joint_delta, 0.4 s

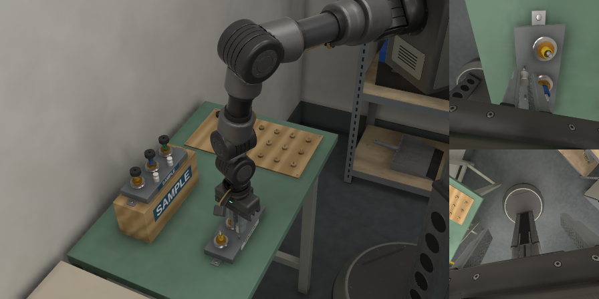R joints 132 15 -83 134 -70 40 -141, 306 -81 478, 0 0 -100, 0 -100 0, 110. L joints 50 109 -133 103 -8 -1 13, 7 659 67, 0 0 -100, 90 43 0, 14. Torso joints 897. Base. Camera -889 1000 1125, 72 -26 -64, -37 -93 -5

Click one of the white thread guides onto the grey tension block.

R500500500499500500499500 L505490485493511499504493 B500500500
